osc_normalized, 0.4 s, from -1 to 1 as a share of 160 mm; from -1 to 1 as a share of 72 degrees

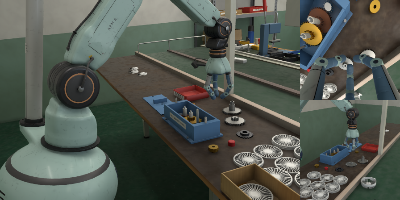R 500 -39 95, 1 0 -100, 100 -8 1, 20, tips 0 -20 145, 15 9 145, -14 9 145. Camera -306 -776 466, 53 78 -33, 82 -58 -7

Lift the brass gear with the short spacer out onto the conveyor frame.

[-0.545, 0.008, 0.107, 0.004, -0.003, -0.085, 0.62, 0.000, -0.031, 0.012, 0.046, 0.027, 0.025, -0.049, 0.028, 0.023]
